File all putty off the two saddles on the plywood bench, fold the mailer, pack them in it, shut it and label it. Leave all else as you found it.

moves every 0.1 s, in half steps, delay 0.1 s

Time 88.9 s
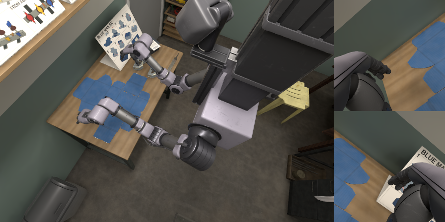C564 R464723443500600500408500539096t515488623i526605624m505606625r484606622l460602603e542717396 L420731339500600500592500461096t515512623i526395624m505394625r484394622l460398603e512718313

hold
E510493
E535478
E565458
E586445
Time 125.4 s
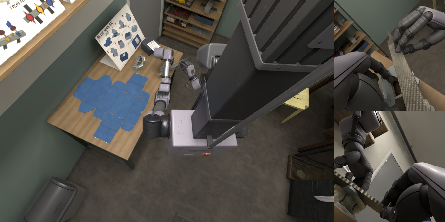C564 R558771483434510575493401508000t515539624i521553625m505554625r489553621l471550609e611767373 L533771480500600500433500426046t512499626i524417627m505456573r489460564l473462558e522747388

R492502490
R531502523
R551502539
R547502535
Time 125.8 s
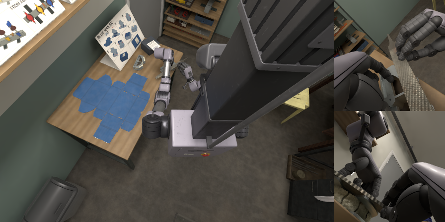C564 R555771481434510575494400507000t515539624i521553625m505554625r489553621l471550609e609768371 L533771480500600500433500426046t513497626i524416627m505456573r489460564l473462558e522747388

R508502502
R471502471
R451502455
R459502461
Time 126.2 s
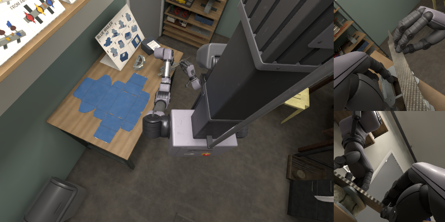C564 R558771483434510575493401507000t515539624i521553625m505554625r489553621l471550609e611767373 L533771480500600500433500426046t512498626i524417627m505456573r489460564l473462558e522747388

R494502490
R531502523
R549502539
R549498539
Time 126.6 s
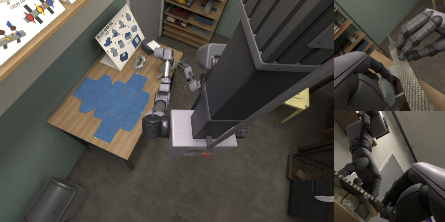C564 R555771481434510575494400507000t515539624i521553625m505554625r489553621l471550609e609768371 L533771480500600500433500426046t513497626i524416627m505456573r489460564l473462558e522747388

R525486519
R502472498
R492464488
R492462488
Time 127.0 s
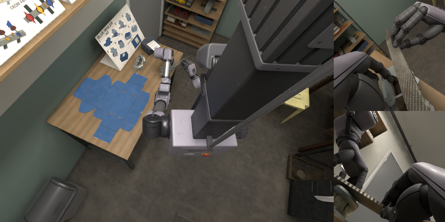C564 R561768486434510575493401508000t515539624i521553625m505554625r489554622l471550609e613765375 L533771480500600500433500426046t513498626i524416627m505456573r489460564l473462558e522747388

R494460490
R494466490
R496478492
hold
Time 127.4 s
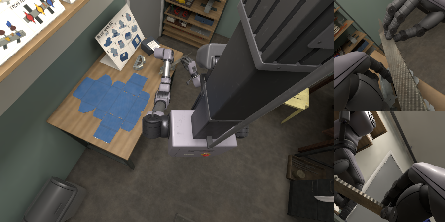C564 R560760485434510575493401508000t515539624i521553625m505554625r489555622l471550609e611769370 L533771480500600500433500426046t513498626i524416627m505456573r489460564l473462558e522747388

hold
hold
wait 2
R500502496
hold
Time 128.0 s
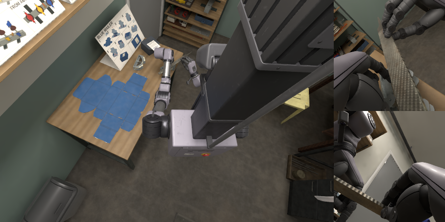C564 R560759484434510575493401508000t515539624i521553625m505554625r489555622l471550609e611769370 L533771480500600500433500426046t513498626i524416627m505456573r489460564l473462558e522747388

hold
hold
L496512512502498496500
L489510530502494496500
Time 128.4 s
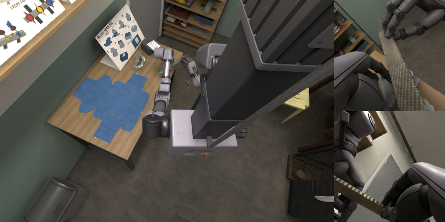C564 R559759484434510575493401508000t515539624i521553625m505554625r489555622l471550609e610769370 L533771480500600500433500426046t513498626i524416627m505456573r489460564l473462558e522747388

L485508540502494496500
L483508544504494498500
L481508545504494498500
L487508544504492498500r500500501
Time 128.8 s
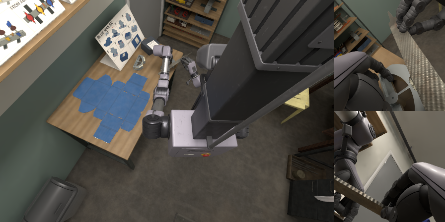C564 R560759484434510575493401508000t515539624i521553625m505554625r489555622l471550609e610769370 L530771488500600500436500424052t516502625i524413627m505456573r489460564l473462558e518740393

Rt508536480 L503508538504486498500
R500502500 L521508531504480498500
R498516496 L531508529502478498500
R496532494 L535508529502478498500
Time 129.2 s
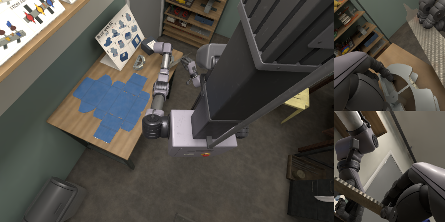C564 R559760484434510575493401508000t515539624i521553625m505554625r489555622l471550609e610769370 L530771496500600500444500417052t515502625i524413627m505456573r489460565l473462558e518731397

R494540492 L535508529504476498500
R492540492 L531508525504478498500
R492538492502500500500 L524508515502486498500
R492532492506500498500
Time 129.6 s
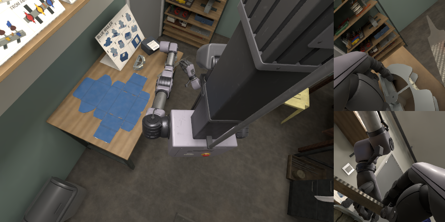C564 R558768482435510575493401508000t515539624i521553625m505554625r489555622l471550609e610769370 L537771502500600500458500409052t514502625i524413627m505456573r489460565l473462558e523721400

R492530492508500498500
R492530494508498498500
R496518496
hold
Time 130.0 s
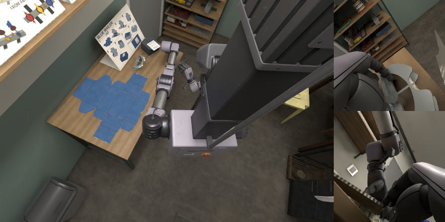C564 R556775481435507575491400502000t515539624i521553625m505554625r489554621l471550609e610766374 L538771502500600500460500408052t514502625i524413627m505456573r489460565l473462558e523719401

hold
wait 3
R502498500
R502498502
hold
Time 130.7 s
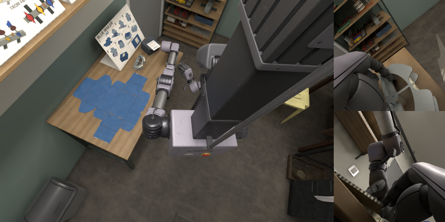C564 R556775480434507575491400501000t516539624i521553625m505554625r489553621l471550609e610765375 L538771502500600500460500408052t514502625i524413627m505456573r489460565l473462558e523719401

hold
hold
R500500498 L500508500
R496500498 L498508498504498498500 B500502497
